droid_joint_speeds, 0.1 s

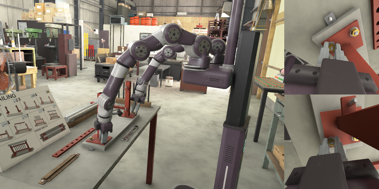R joints -19 78 30 42 32 23 -118, 521 21 45, 10 25 -96, 94 28 18, 17. L joints 48 73 33 50 36 28 -18, 401 479 45, 22 -17 -96, 87 -42 27, 18. Torso joints 863. Base. Camera -258 1204 527, 51 -83 -24, -84 -53 5

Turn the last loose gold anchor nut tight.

[0.05, 0.08, -0.26, 0.27, 0.26, -0.02, 1.95, 0.85, -0.02, -0.08, 0.23, -0.25, -0.19, 0.09, -2.07, 0.85, -0.002, 0.000, 0.000, 0.00]
